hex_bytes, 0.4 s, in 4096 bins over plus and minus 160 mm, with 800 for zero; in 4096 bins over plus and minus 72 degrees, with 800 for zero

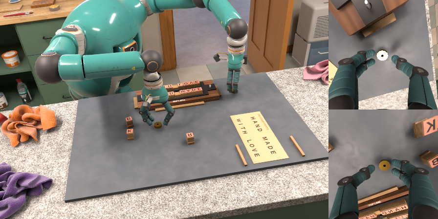R -83 703 884, 0 100 0, -95 0 30, 37, tips 0 -28 145, 12 26 146, -12 26 147. L 217 703 1071, 1 100 -1, 36 0 93, 37, tips 0 28 146, 12 -26 147, -12 -26 147. Base. Camera 1605, -5 60 80, 100 9 0

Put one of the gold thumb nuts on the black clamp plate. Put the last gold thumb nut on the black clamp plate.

7FC7FA870800800800B458008008008008008008008008008037FF87F800800800B4C800800800800800800800800800800800800
